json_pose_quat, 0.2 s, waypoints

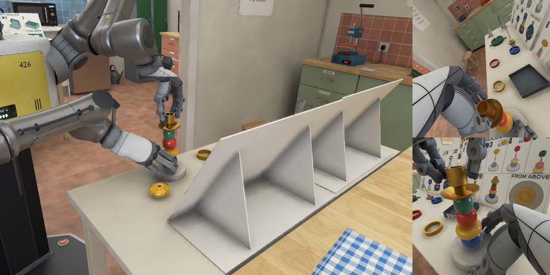R 556 128 41, 2 65 -76, 100 1 3, 78, tips 11 4 134, 26 98 136, 7 98 135, -11 44 71. L 571 154 182, 1 0 -100, 4 -100 0, 34, tips 14 -26 134, 26 -76 136, 6 -76 135, -11 -44 71. Base. Camera 1055 -494 473, -45 80 -40, 86 51 5
{"right": {"position": [0.556, 0.128, 0.041], "rotation": [0.236, -0.658, -0.669, -0.252], "gripper": 0.078, "thumb": [0.011, 0.004, 0.134], "index": [0.026, 0.098, 0.136], "middle": [0.007, 0.098, 0.135], "ring": [-0.011, 0.044, 0.071]}, "left": {"position": [0.571, 0.154, 0.182], "rotation": [0.000, 1.000, 0.018, 0.006], "gripper": 0.034, "thumb": [0.014, -0.026, 0.134], "index": [0.026, -0.076, 0.136], "middle": [0.006, -0.076, 0.135], "ring": [-0.011, -0.044, 0.071]}, "base": [0.000, 0.000, 0.000]}

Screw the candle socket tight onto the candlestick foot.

{"right": {"position": [0.557, 0.128, 0.033], "rotation": [0.242, -0.664, -0.665, -0.242], "gripper": 0.081, "thumb": [0.010, 0.004, 0.134], "middle": [0.002, 0.105, 0.137]}, "left": {"position": [0.570, 0.155, 0.180], "rotation": [-0.001, 0.969, 0.246, -0.001], "index": [0.026, -0.076, 0.135], "middle": [0.006, -0.075, 0.135], "ring": [-0.011, -0.043, 0.071]}}
